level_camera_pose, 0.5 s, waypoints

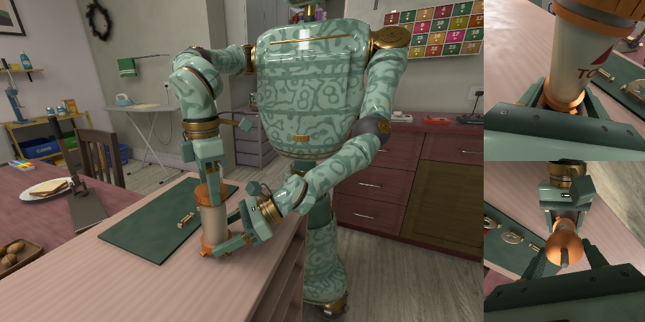R -80 228 407, 0 100 1, 40 1 -92, 66. L -78 355 409, -90 42 -13, -15 -1 99, 71. Base. Camera 379, -2 38 93, 100 6 0
R480557352500600501540501408066 L481589352410542487485499599071 B500500500

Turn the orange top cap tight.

R480557352500600500532500405056 L480589352410542485483499599061
